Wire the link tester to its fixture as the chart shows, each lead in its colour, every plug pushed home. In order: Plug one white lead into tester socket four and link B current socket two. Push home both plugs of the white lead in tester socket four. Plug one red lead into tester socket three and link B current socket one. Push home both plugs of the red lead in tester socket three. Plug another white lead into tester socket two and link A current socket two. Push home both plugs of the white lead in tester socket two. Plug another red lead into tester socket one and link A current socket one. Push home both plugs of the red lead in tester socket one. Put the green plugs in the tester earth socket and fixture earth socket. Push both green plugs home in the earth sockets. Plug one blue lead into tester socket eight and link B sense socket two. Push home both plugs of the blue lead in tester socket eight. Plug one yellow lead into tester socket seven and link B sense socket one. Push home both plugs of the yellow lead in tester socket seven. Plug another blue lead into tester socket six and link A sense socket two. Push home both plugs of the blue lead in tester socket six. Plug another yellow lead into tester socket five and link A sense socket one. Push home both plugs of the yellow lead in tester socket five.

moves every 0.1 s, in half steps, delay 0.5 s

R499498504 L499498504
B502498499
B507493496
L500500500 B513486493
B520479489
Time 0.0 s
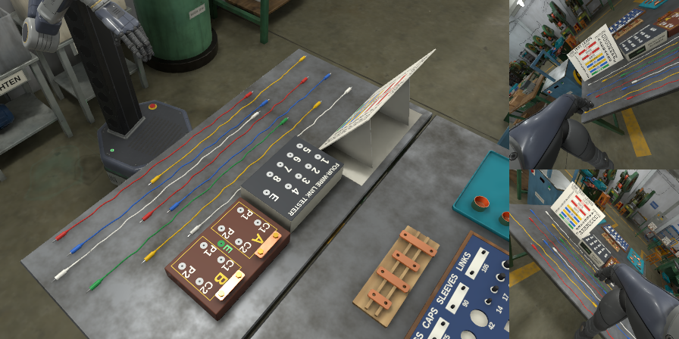C551 R410681506500600500590500456096t515488623i521606624m504606625r487607622l472604602e334684529 L462686594500600500410500544096t515512623i521394624m504394625r487393622l472396602e391689628

B526473485
B532467482
B536461480
R498500499 B540457478
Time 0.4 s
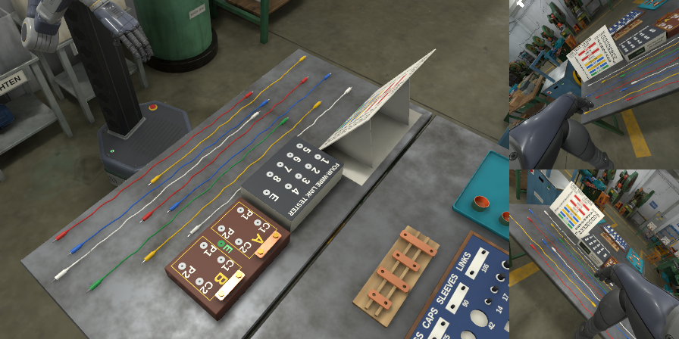C551 R410680501500600500589500455096t515488623i521606624m504606625r487607622l472604602e334684525 L463685588500600500411500545096t515512623i521394624m504394625r487393622l472396602e392689623

B543455476
B545453474
B546451473
B546450474
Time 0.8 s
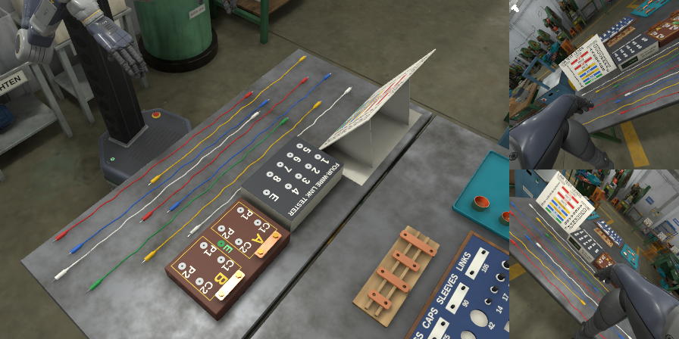C551 R409680480500600500587500450096t515488623i521606624m504606625r487607622l472604602e334684507 L467686564500600500413500550096t515512623i521394624m504394625r487393622l472396602e397689602

B545451475
B544453475
B541457476
B537461479
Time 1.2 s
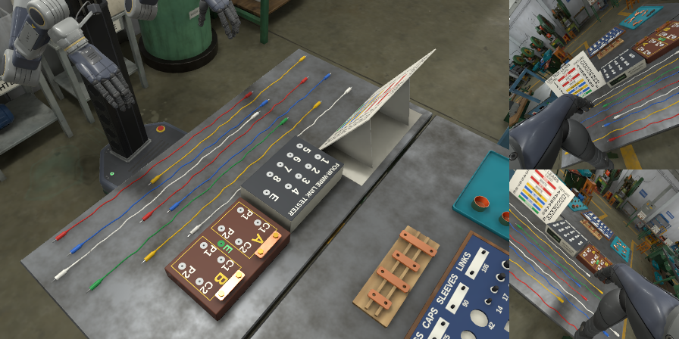C551 R405681448500600500583500444096t515488623i521606624m504606625r487607622l472604602e332684481 L469686528500600501417500556096t515512623i521394624m504394625r487393622l472396602e403689571

B533465482
B528470484
B522477487
B516484491
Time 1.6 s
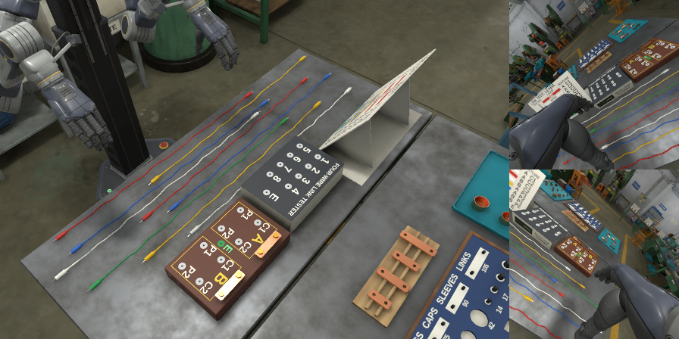C551 R398681417500600501578500437096t515488623i521606624m504606625r487607622l472604602e328684456 L468686491500600501422500563096t515512623i521394624m504394625r487393622l472396602e405689541

B510490495
hold
hold
hold
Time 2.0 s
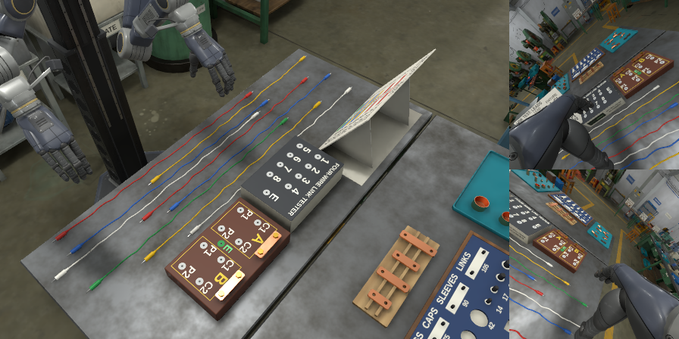C551 R392681396500600501575500433096t515488623i521606624m504606625r487607622l472604602e325684440 L466686467500600501425499567096t515512623i521394624m504394625r487393622l472396602e406689520

hold
hold
hold
hold
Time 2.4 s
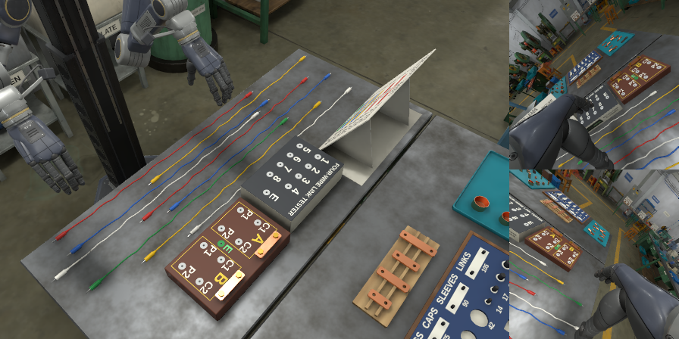C551 R392680394500600500574500433096t515488623i521606624m504606625r487607622l472604602e324684437 L466686465500600500426500567096t515512623i521394624m504394625r487393622l472396602e406689517

hold
hold
hold
R499500502 L499500502
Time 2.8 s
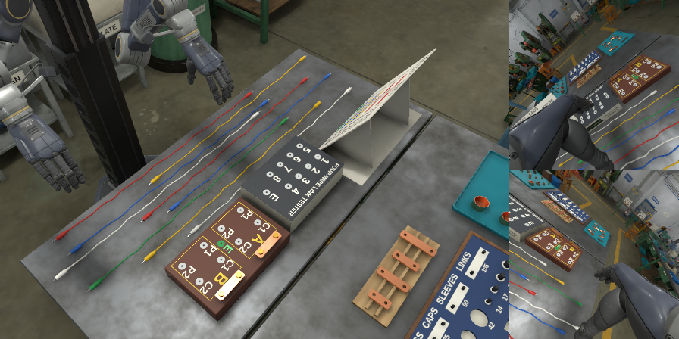C551 R392681394500600501574500433096t515488623i521606624m504606625r487607622l472604602e324684437 L466686464500600501426500567096t515512623i521394624m504394625r487393622l472396602e406689516

R499508502e501508498 L499508502e501508498
R499518502e501520498 L499518502e501520498
R501528504e501530498 L499530504e501530498
R501538504e500538500 L501540504e500538500
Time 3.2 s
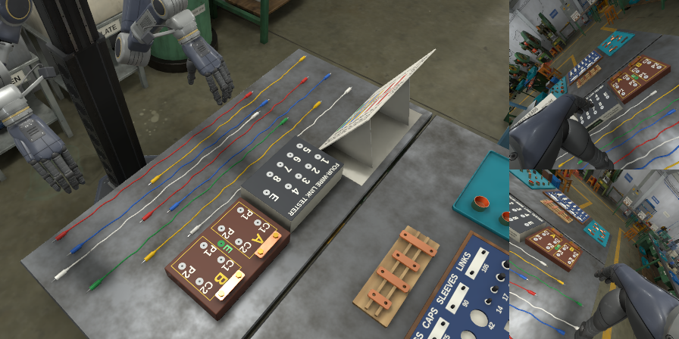C551 R392681394500600500574500433096t515488623i521606624m504606625r487607622l472604602e324684437 L466686465500600500426500567096t515512623i521394624m504394625r487393622l472396602e406689516

R499548504e500548506 L501548504e500546506
R499550502e502548509 L499550502e500546506
R499544502e501544504 L499544502e501542504
R499536504e501538498 L499538504e501538498
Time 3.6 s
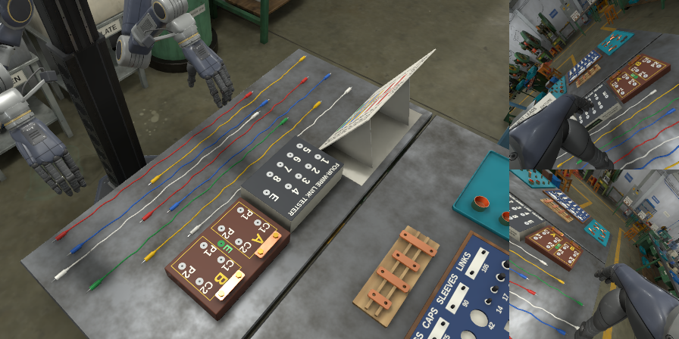C551 R392685394500600501574500433096t515488623i521606624m504606625r487607622l472604602e324688437 L465690464500600501426500567096t515512623i521394624m504394625r487393622l472396602e406693517

R499536504e501538496 L501536504e501538496
R501538502e501540498 L501538502e501540498
R501538502e501540498 L499540502e500540500
R501538504e500540500 L499540504e500540500
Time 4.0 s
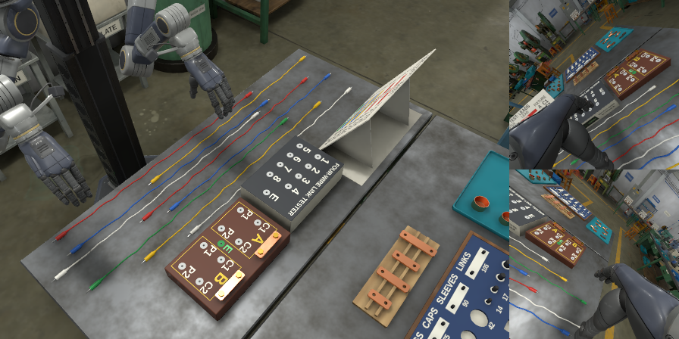C551 R391697394500600501574500433096t515488623i521606624m504606625r487607622l472604602e324698438 L466702464500600501426500567096t515512623i521394624m504394625r487393622l472396602e406703518

R499538504e500540500 L499540504e500540500
R499538504e500540500 L501538504e501540498
R499538502e501540498 L499538502e501540498
R499538502e501540498 L499538502e501540498
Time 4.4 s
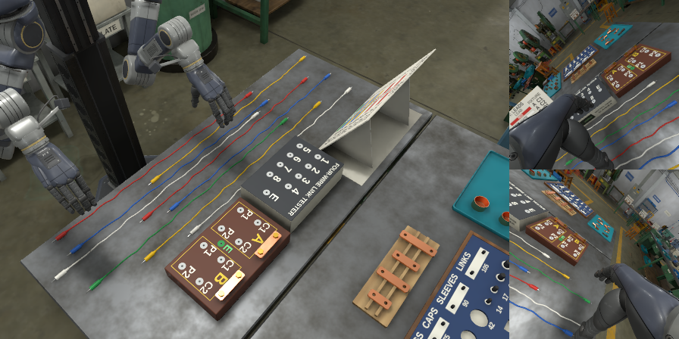C551 R392705394500600500574500433096t515488623i521606624m504606625r487607622l472604602e324707438 L466711464500600501426500567096t515512623i521394624m504394625r487393622l472396602e406712518

R499538502e501540498 L499538502e501540498
R499538504e501540498 L501538504e501540498
R501532504e500536494 L501534504e500538494
R501522502e499528487 L499524502e501530490
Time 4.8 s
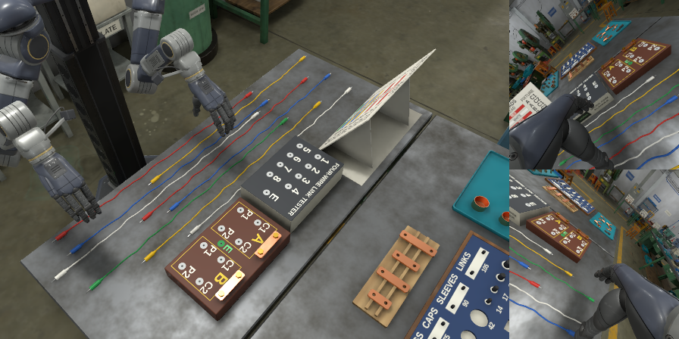C551 R392713394500600500574500433096t515488623i521606624m504606625r487607622l472604602e324716438 L466718464500600501426500567096t515512623i521394624m504394625r487393622l472396602e406721518

R499510502e500516492 L499512502e500516492
hold
hold
hold
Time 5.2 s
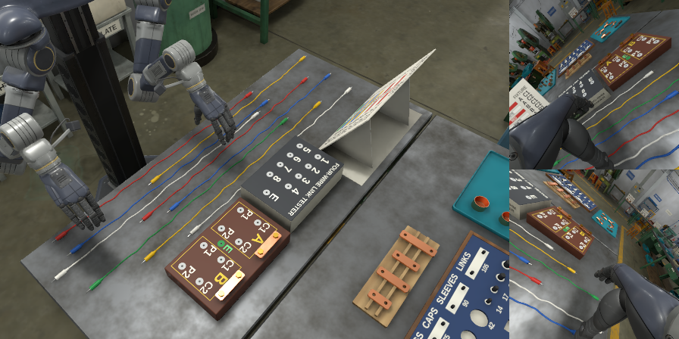C551 R392722394500600500574500433096t515488623i521606624m504606625r487607622l472604602e324725438 L466727465500600501426500567096t515512623i521394624m504394625r487393622l472396602e406730517

hold
hold
Lm500502500
Li498500500m500519499r500511501l500502501
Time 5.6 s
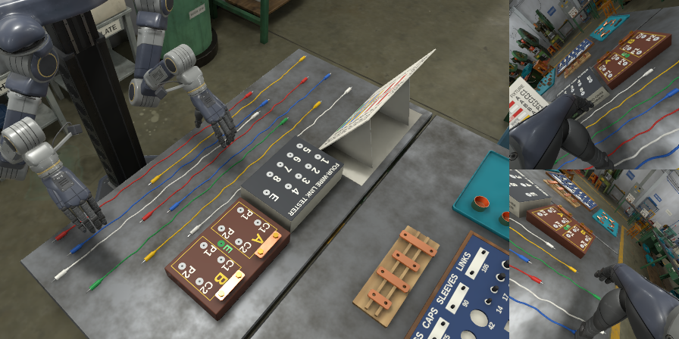C551 R391723394500600500574500433096t515488623i521606624m504606625r487607622l472604602e324727436 L466728464500600501426500567096t515512623i521394624m504394625r487393622l472396602e406732516

Li496500500m500544485r500542494l502524507
Li495500500m501555462r502563467l506554496
Lm502540457r503550448l507561468
Li498500500m502517469l505538455
Lm501504488l501511465
Lm500501494l500500486
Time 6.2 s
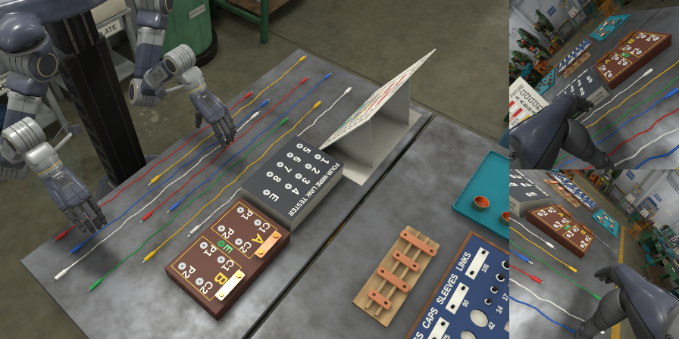C551 R391723394500600500574500433096t515488623i521606624m504606625r487607622l472604602e324727437 L466728464500600501426500567091t515512623i519394624m504417622r487410622l472403606e406732516

Lm500500495r500500495l501500495
Rm500498500 Ll501499497
Ri498500500m500481499r500489501l500498501 Ll500499497
Ri496500500m500456485r500458494l502476507 Ll500499499
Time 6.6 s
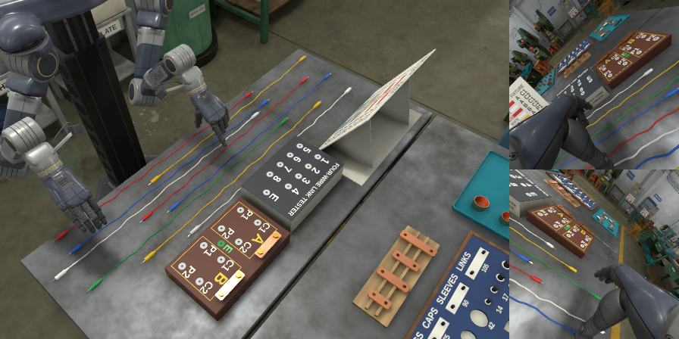C551 R392723394500600500574500433096t515488623i521606624m504606625r487607622l472604602e324727437 L466728464500600501426500567071t515512623i516395624m506456580r490460572l479463570e406732516

Ri495500500m502445462r502437467l506446496
Rm502460456r503450448l507439468
Ri498500500l505462455
Rl501489465
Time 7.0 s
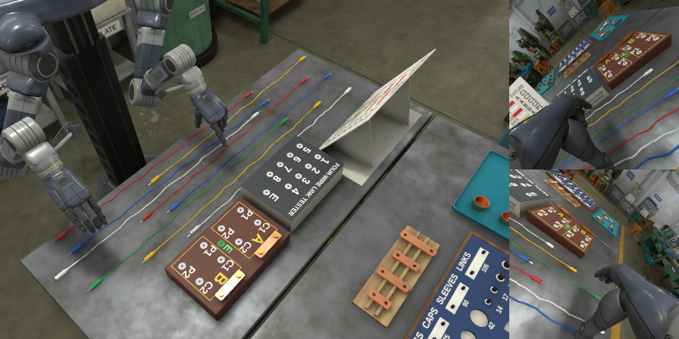C551 R392723394500600500574500433096t515488623i521606624m504601625r487604622l472604603e324727437 L466728464500600501426500567072t515512623i515394624m506456574r490460566l479461560e406732516

Rm500499494l500500486
Rt500501500i500499500m500500495r500501495l500501494 Lt500499500i500501500
R505500503t500509501i500491501 L508500508t500491502i500509502
R511504505t500513501i500489501 L522502518t500488501i500512501
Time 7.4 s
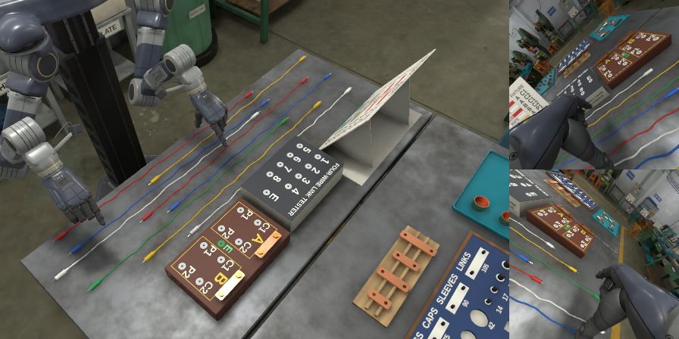C551 R391723394500600500574500433071t515488623i516604624m506544581r490540575l479538577e324727437 L466728464500600501426500567072t515512623i515394624m506456574r490460566l479461560e406732516

R519506505496496501500t500514499i500485495r500500499 L539506531502498499500t500486499i500515496
R525508507493494502500t500512493i500486489 L555508542505498497500t500489495i500512492
R529508506493492504500t500513486i500486483 L567512551505498495500t500489489i501514483
R533510507491490504500t501511485i501489488 L577514560506496493500t501489484i501511486
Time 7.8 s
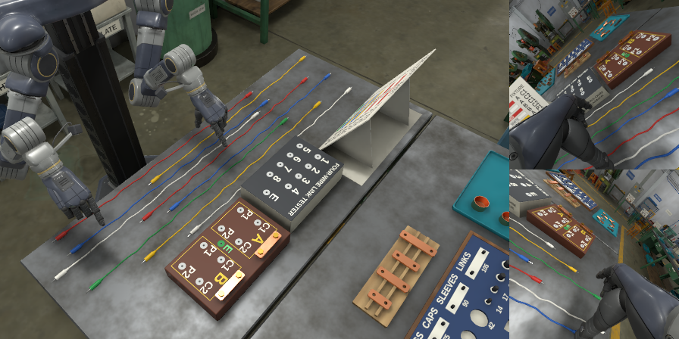C551 R392723394500600500574500433067t515491624i516602625m506544574r490540567l478539560e325727436 L466728465500600501426500567068t515510624i515398625m506456574r490460566l479461560e406732516

R539514508488490505500t501511489i501490494 L580514563506496493500t501489487i501510492
R545516510486488505500t501512495i501490499 L582514563508496494500t501487492i501510498e535496493
R549518509486488505500 L583514562508494494500t500490498i501511500
R549520509486486507500t501509499i501495500 L583514562506496493500t501490499i501505500
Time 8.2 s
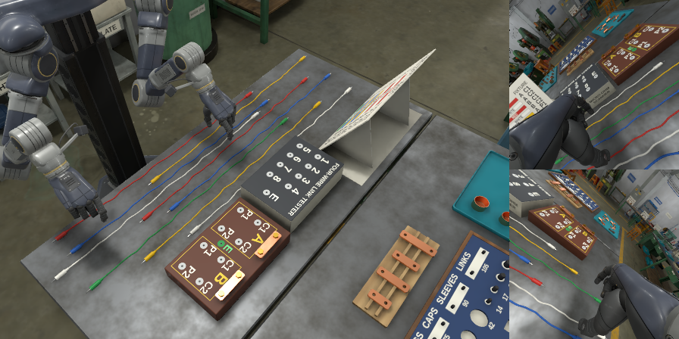C551 R397725395498600497577499436038t515509617i516581614m506544574r490540566l478539560e327727436 L478730473502600504425499566040t515492619i516418616m506456574r490460566l479461560e412733516

R549520509486486507500t500501500i500499500 L582514563508496494500t500497500i500500499
R549518509484486504500t500500499i501494498m500500499r500500498l500501498 L582516563508496494500t500499499i501505498m500500499r500499498l500500499
R549520509484486504500t500498500i500497500m501500500r499500500l501500500e517496490 L583516562506496493500t500502500i500502500m500500501r500499500
R549520509486486507500t500503500m500500501r500500501 L583516562506494493500t501498500m500500501
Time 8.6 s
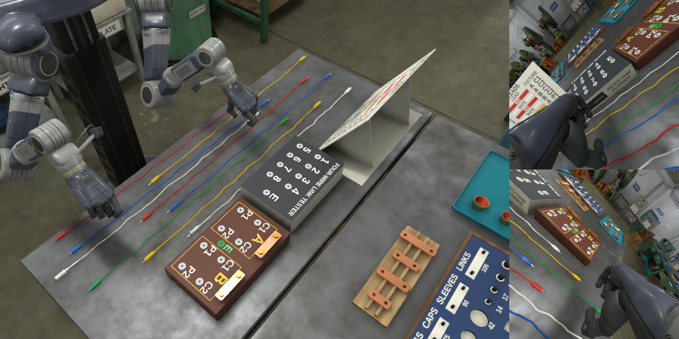C551 R405729395496599489582497442020t517522607i517570608m506544574r490540566l478539560e330728435 L494733485506599509423499564021t517479607i517430608m506456574r490460566l479461560e420733516

R549520509486486507500t500503499i500497499m500500501r500500501 L581516561508496494500t500496499i500503499m500500501e546488498
R549522509486486505500t501510496i502490495m500500498r500500497l500500498 L581516561508496494500t501489496i502510496m500500497r500500497l500500498e548486500
R547524509484486504500t500501499i500498499m500501500r500500499l500501500 L581516561506496493500t500499500i500502500m500500499r500501500l500500501e550486505
R547524509484486506500t500499501i499504502m500500501 L581516561508496492500i499496502m500500501l500500501e551486510
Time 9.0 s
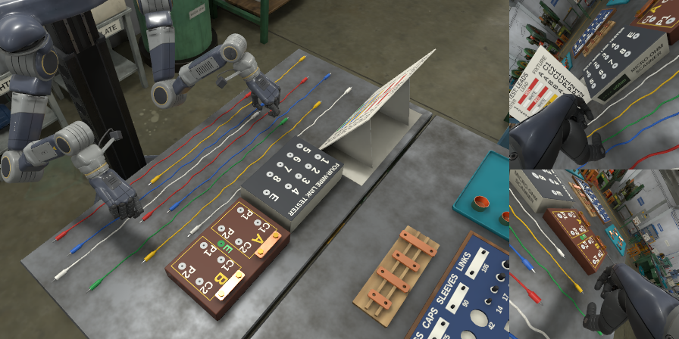C551 R418734397492597476588495453013t517526606i518564607m506543573r490540565l479539559e335728433 L515737500510598515421498561013t517474606i518436607m506456574r490460565l479461559e430732516

R547524509486486507500r500500502l500500501 L581518561508496492500m500500502r500500502e551486512
R547524509486486505500r500500501 L581518561506496491500e552484514
R545526508486486505500 L581518561506496493500
R544526508486488505500 L581520559508496494500
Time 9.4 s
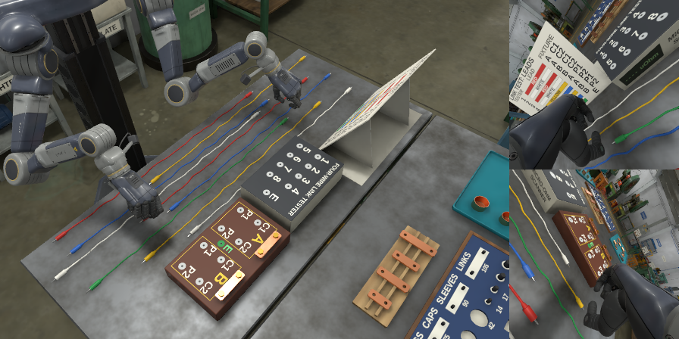C551 R427738397491594466592495462004t517532604i519558605m506543573r490540565l479539559e340727431 L531741512512597520419498559003t518467604i519442605m506456573r490459564l479461558e442729516

R544528508486488505500 L581520559508496492500
R542530507486486505500 L580522559506496491500
R537528508486486505500 L580524559506496491500
R531526506488488505500 L580524559508496492500
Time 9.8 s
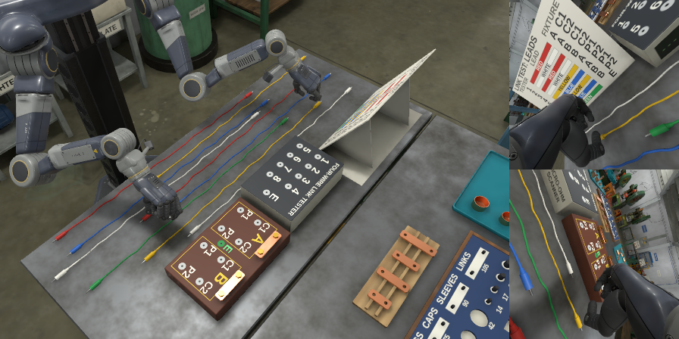C551 R438744398491589455596496472010t517529606i518564608m506543574r490540566l479539560e345726429 L549745526516595526417499556010t517471606i518436608m506456574r490460566l479461560e454725519

R526522505491490504500 L572524555508496494500
R522520504491492502500 L564524546506496493500e548466536
R518518503 L552520537
R512514503498498499500 L539514525501500496500
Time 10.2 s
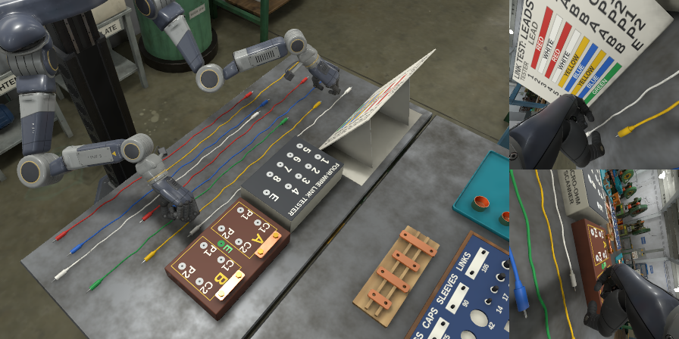C551 R449751400492583444599499484010t517529606i517565608m506543575r490540566l479539560e351725428 L570751541519593533415499553010t518471606i518436608m506456574r490460566l479461560e466720526

R506510502 L521508514
hold
L498498499501500498500
hold
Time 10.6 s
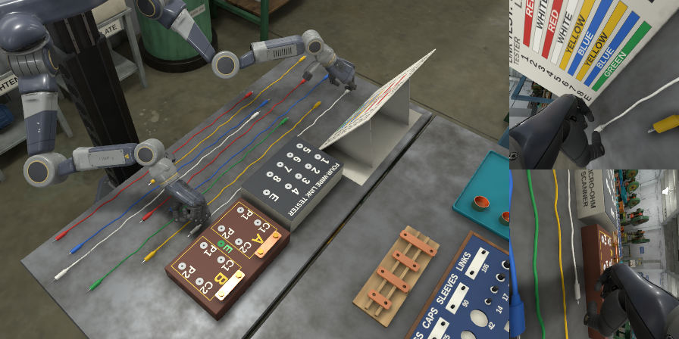C551 R454755400493579439599500489010t517529606i517565608m506543575r490540566l479539560e355725429 L583756551521590537414499551010t518471606i518436608m506456574r490460566l479461560e477713535

hold
hold
hold
R496498501 L496494499
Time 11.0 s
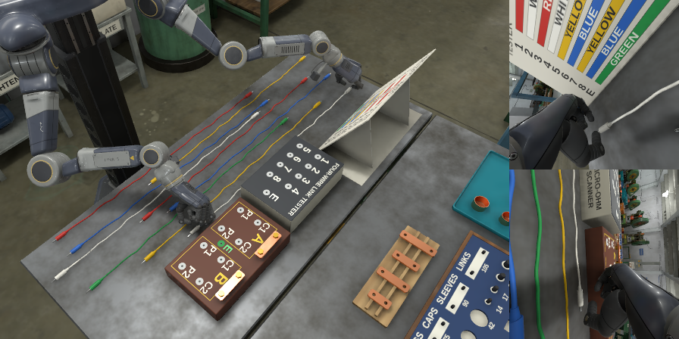C551 R456757400494579439599500490010t517529606i517565608m506543575r490540566l479539560e356725429 L588758554522590538414500551010t518471606i518436608m506456574r490460566l479461560e479711537

hold
R496498501
L496498501
hold
R498502499 L498500501
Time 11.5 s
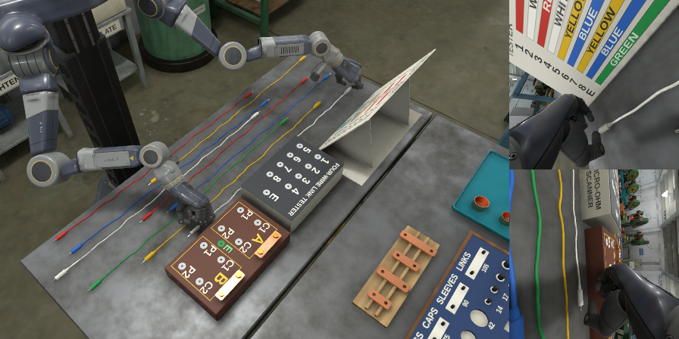C551 R455757400494579439599500490010t517529606i517565608m506543575r490540566l479539560e355725429 L588757553522590538414500551010t518471606i518436608m506456574r490460566l479461560e479711537

R498516499500502500500 L496510501
R496530499e501504502 L494522500500498500500
R496532499 L492532500
R498524499500502500500 L494534500
R497512503507510498500 L496526501
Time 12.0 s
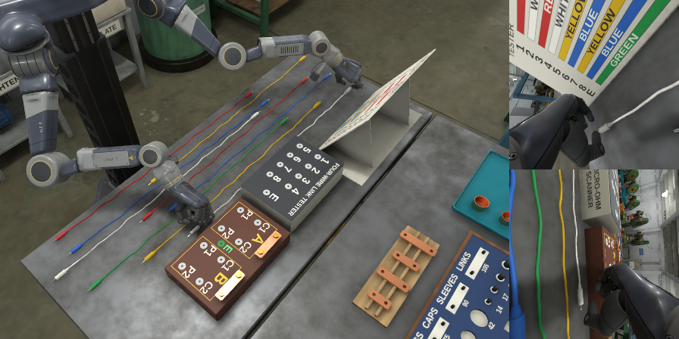C551 R455758400494579439599500489010t517529606i517565608m506543575r490540566l479539560e355725429 L588758554522590538414500551010t518471606i518436608m506456574r490460566l479461560e479711537

R494502507514520495500 L496516501
R494500509518524496500
R494500509520524495500
R494498507518522494500
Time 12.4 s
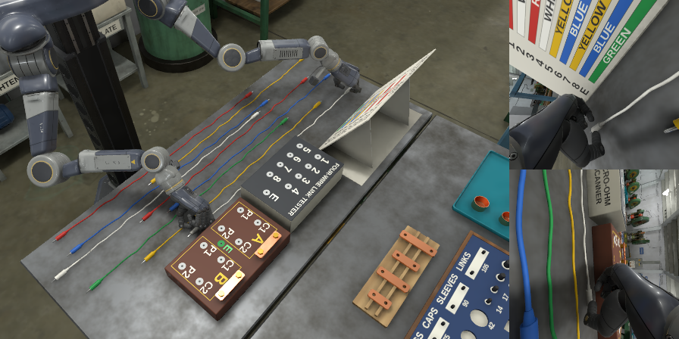C551 R455764400492579439599500488010t517529606i517565608m506543575r490540566l479539560e355727430 L587764554522590538413500550010t518471606i518436608m506456574r490460566l479461560e478713538

R496498507516520496500 Lt500500501
R497500505509512498500 Li500499501
R499504502
R498508501
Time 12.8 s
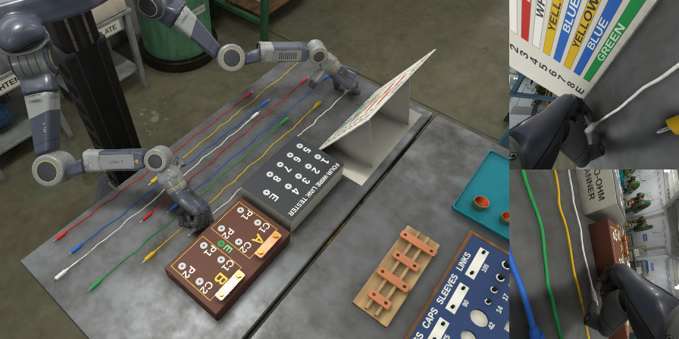C551 R454764402486586451596499472010t517529606i517565608m506543575r490540566l479539560e358728432 L587766553522590538413500550010t517471606i518436607m506456574r490460566l479461560e478714539

R498510501
Li499499502
hold
Rt500505501i500495501 Lt500495500i500504501
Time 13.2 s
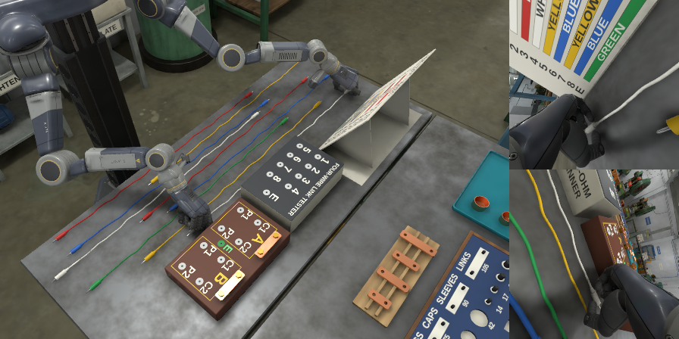C551 R453765403484590459593500463010t517529606i517565608m506543575r490540566l479539560e359728433 L587766554522590538413500550009t517470606i518435607m506456574r490460566l479461560e478714539

L498506501i500505500
hold
Ri501495500 Li500505500
Ri501495500 Li500504501
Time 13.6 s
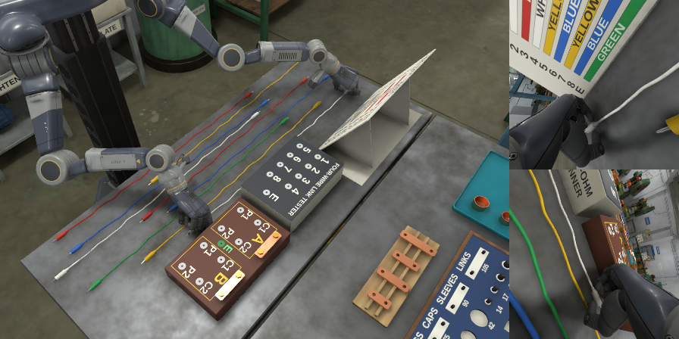C551 R453765403484590459593500463010t517529606i518565607m506543575r490540566l479539560e359729433 L587765553522590538413500550009t517470606i518436608m506456574r490460566l479461560e478714538

Ri500498500 Lt500501500i500500501
Rt502506496i501493497m500500498r500500499l500500499 Lt501495497i501506497m500500498r500500498l500500499
Rt503514492i503486492m500500497r500500497l501500497 Lt502487492i503513492m500500497r500500497l501500497
Rt504520488i504482489m500500497 Lt503483489i504517489m500500497
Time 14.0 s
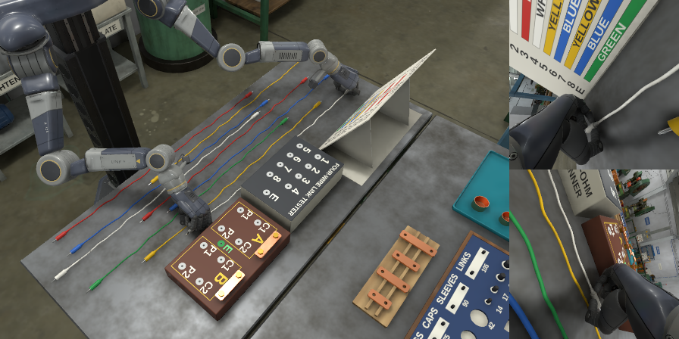C551 R454765403484590459593500463003t517534607i518560608m506543574r490540566l479539560e359729433 L587766554522590538413501550002t517465606i518440607m506456574r490460566l479461560e478714539

R498506501m500500497r500500497l501501497 Lm500500497r500500497l501499497
Ri504482489m500500497r500500497l501500497 Lt502482490i503518489m500500497r500500497
Rm500500497l500500498 Lm500500497l500500498
Rm500500497r500500497l500500498 Lm500500497r500500497l500500498
